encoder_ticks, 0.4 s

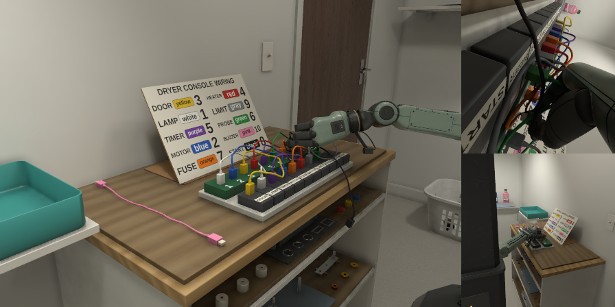R joints 57 11 87 20 -23 -96, 467 -588 941, 5 -94 -33, 100 4 5, 2, tips 17 42 148, 21 72 149, 9 54 76, -13 52 68. Torso joints 697. Base. Camera 1408 -30 1267, -72 -62 -32, -65 76 0
2692,2174,3037,2271,1785,959,2,17,42,148,21,72,149,9,54,76,-13,52,68,697,0,0,2048

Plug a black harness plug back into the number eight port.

2680,2171,3029,2209,1826,1069,0,24,74,134,27,42,135,8,54,76,-13,52,68,697,0,0,2048
